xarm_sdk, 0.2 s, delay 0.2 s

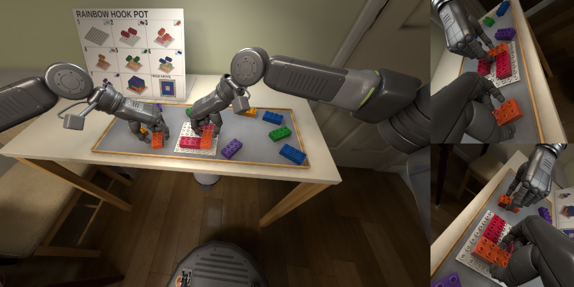R 491 78 858, -5 0 -100, -1 100 0, 16, tips 16 24 124, 15 65 125, 7 45 63, -10 42 56, -22 41 51. L 465 232 850, -1 0 -100, -31 95 0, 25, tips 15 -19 124, 15 -75 125, 7 -44 74, -10 -40 66, -21 -39 60. Base. Head 6 39. Camera 196 10 1200, 60 8 -79, 11 -99 -3
right.set_servo_cartesian([491.4, 77.5, 857.5, -179.9, -2.6, -179.4])
right.set_gripper_position(141)
right.move_thumb(15.7, 23.8, 124.3)
right.move_index(15.4, 64.8, 125.1)
right.move_middle(6.8, 44.6, 62.9)
right.move_ring(-9.6, 42.1, 56.3)
right.move_little(-21.8, 41.4, 50.6)
left.set_servo_cartesian([464.7, 231.8, 850.2, -180.0, -0.4, -162.1])
left.set_gripper_position(222)
left.move_thumb(14.5, -19.2, 124.2)
left.move_index(15.2, -74.7, 125.2)
left.move_middle(6.6, -43.7, 73.6)
left.move_ring(-10.0, -40.1, 65.9)
left.move_little(-21.1, -39.4, 59.6)
base.move(0.0, 0.0, 0.0)
head.move(6.2, 38.9)

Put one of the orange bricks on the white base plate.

right.set_servo_cartesian([491.5, 80.3, 853.5, -180.1, -2.6, -179.4])
right.set_gripper_position(10)
right.move_thumb(16.6, 41.4, 120.1)
right.move_index(17.2, 52.2, 121.3)
right.move_middle(6.8, 44.7, 62.9)
right.move_ring(-10.6, 43.1, 55.3)
right.move_little(-21.5, 41.5, 50.5)
left.set_servo_cartesian([464.9, 232.0, 850.2, -180.0, -0.4, -162.1])
left.move_thumb(14.6, -18.5, 124.2)
left.move_index(15.0, -75.1, 125.0)
left.move_middle(6.6, -43.7, 73.7)
left.move_ring(-10.0, -40.2, 65.8)
left.move_little(-21.2, -39.4, 59.3)
base.move(0.2, 0.1, 0.0)
head.move(6.3, 38.8)
